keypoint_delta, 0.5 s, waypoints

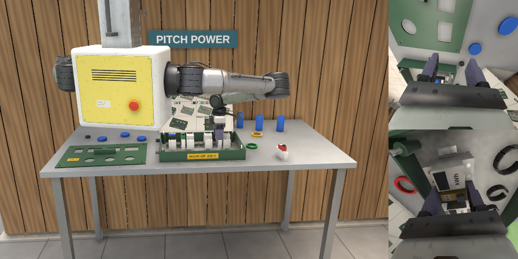R 121 545 1499, 0 100 0, 7 0 -100, 55. L -305 455 1495, 0 100 0, -7 0 100, 58. Base. Camera 614, 0 33 94, 100 0 0

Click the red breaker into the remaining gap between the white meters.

R506473496500500505500500496 L500500500500501500500500500 B500500500
